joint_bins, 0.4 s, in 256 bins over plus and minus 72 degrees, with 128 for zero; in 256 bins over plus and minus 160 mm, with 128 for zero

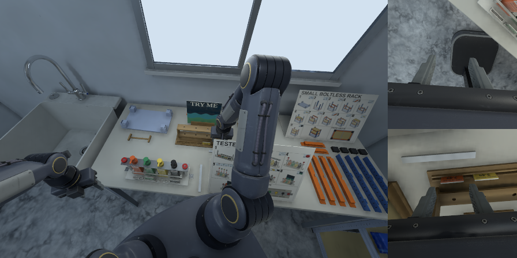R joints 7 36 -23 116 -26 13 -149, 407 -362 85, 15 -9 -99, 52 85 0, 55. L joints 16 13 15 124 -32 48 21, 348 251 212, 0 0 -100, -1 -100 0, 55. Torso joints 592. Base. Head -25 52. Camera 41 -32 799, 56 -26 -79, -42 -91 0

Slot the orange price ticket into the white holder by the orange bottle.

132 142 128 123 127 119 130 128 128 128 128 128 128 128 128 128 128 128 128 128 128 128
